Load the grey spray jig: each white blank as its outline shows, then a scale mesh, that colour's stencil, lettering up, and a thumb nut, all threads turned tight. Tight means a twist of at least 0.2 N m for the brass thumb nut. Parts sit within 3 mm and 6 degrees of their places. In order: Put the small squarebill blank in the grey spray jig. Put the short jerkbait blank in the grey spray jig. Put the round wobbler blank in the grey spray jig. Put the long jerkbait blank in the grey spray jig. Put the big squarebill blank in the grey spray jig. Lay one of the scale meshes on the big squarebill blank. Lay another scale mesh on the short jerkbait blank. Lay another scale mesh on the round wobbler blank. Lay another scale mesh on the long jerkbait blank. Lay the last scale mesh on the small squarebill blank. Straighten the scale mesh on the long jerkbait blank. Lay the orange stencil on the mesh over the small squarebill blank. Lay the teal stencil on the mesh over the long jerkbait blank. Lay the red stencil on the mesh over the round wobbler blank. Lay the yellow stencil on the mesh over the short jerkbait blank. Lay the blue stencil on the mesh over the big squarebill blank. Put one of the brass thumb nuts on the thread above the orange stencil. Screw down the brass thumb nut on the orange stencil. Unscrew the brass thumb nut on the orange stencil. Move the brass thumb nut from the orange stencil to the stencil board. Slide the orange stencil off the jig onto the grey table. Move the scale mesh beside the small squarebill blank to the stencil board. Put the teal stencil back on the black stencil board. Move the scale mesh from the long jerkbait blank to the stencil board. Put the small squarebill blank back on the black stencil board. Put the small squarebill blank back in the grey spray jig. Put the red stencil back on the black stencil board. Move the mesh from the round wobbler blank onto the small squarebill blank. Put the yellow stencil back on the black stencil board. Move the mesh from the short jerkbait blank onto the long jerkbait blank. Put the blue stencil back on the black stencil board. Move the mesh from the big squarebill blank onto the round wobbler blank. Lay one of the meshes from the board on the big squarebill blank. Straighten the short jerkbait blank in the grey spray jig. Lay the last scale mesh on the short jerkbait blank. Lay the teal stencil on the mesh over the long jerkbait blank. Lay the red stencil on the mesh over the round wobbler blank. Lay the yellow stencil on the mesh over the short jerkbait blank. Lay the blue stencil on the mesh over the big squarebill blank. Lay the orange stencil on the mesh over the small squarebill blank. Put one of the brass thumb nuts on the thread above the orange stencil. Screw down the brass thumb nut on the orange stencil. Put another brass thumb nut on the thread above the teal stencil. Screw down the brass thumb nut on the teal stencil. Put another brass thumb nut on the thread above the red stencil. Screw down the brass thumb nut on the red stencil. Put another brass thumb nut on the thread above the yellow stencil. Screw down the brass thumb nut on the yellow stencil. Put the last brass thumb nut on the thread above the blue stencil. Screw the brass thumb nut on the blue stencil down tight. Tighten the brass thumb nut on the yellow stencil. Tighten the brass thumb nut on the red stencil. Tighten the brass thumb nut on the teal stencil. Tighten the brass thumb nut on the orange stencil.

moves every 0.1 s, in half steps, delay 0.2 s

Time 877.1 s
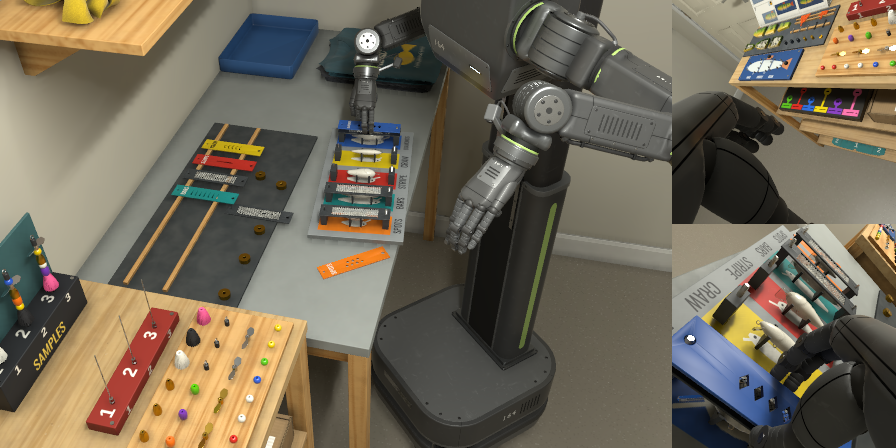C542 R515770642501600498486498401034t513515605i520562605m505562605r492534549l482535544e583700674 L547690456500600500578500563081t513510603i518411604m503410605r489410602l476412586e638665471

hold
hold
hold
hold
R499488502t500511498i500495499m500495499r499501499
